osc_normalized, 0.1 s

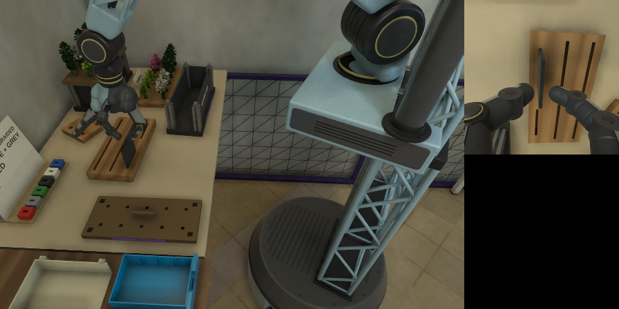R 616 342 937, 6 3 -100, 91 41 7, 17, tips 0 -22 175, 30 124 157, 0 19 178, -30 124 157. Base. Camera 10 777 1521, 35 -62 -70, -87 -49 0

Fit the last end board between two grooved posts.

[0.006, 0.001, -0.051, 0.000, 0.000, 0.000, 0.77, 0.000, 0.000, 0.000, 0.000, 0.000, 0.000, 0.000, 0.000, 0.000, 0.000, 0.000, 0.000, 0.000, 0.000, 0.000]
